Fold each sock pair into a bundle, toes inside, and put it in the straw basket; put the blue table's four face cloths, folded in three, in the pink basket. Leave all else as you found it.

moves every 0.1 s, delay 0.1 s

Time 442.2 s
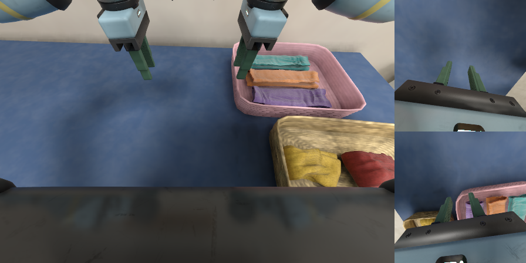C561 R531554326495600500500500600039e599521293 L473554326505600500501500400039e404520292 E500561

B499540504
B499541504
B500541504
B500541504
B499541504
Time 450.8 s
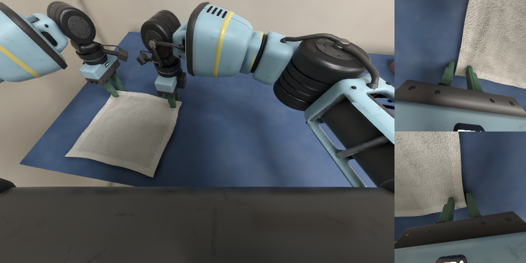C561 R484591331499600496520504598028e554537301 L429591345500600497480497402028e386538282 E500561

R499502497 L499502496
R499502497500500499496 L499502497500500500490
R499502496 L499502497500500500490
R500503497500500500493 L499502496500500500497
R500502497 L499502496
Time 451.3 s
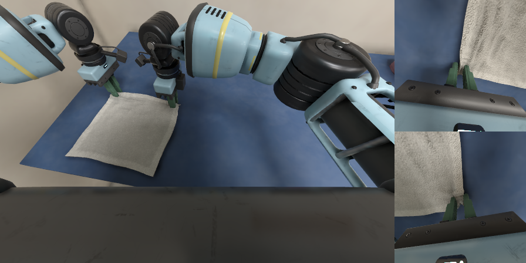C561 R483591329499600496519504598010e554537301 L428591343500600497480497402012e384538281 E500561

R500502497500500500497 L499503497499500500495
R500503496 L499502497
R500503497 L499503497
R500503497 L499503496500500501495
R500503497 L498502496
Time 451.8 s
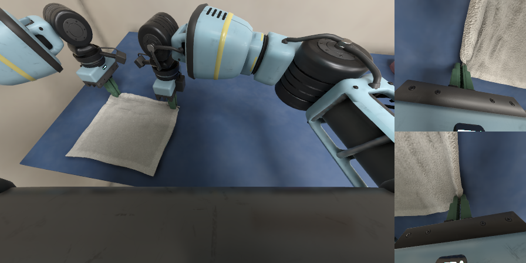C561 R483591328499600497519503598005e555537301 L428591341500600497480497402002e383539280 E500561

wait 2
R500503499
hold
R500501499 L499501499
R501492499502501500500 L499492500501500499500
R501483500504502501500 L500482500503501497500
R501476501505502501500 L501476500504502497500
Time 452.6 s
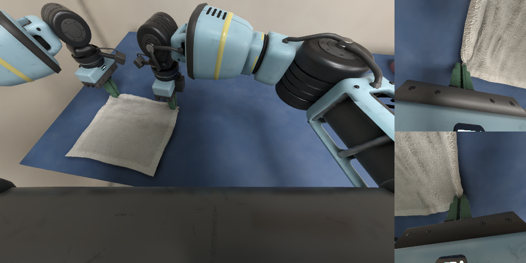C561 R483590327499600498520502598005e555536301 L428590340500600498480497402002e382538279 E500561

R501475501504502501500 L500475501504502497500e494489494
R501475501504501501500 L500475501503501497500e496488496
R502476501503500501500 L501476501502501497500
R502475502503500501500 L501476501503500498500
R502476502503500501500 L501476500503499498500
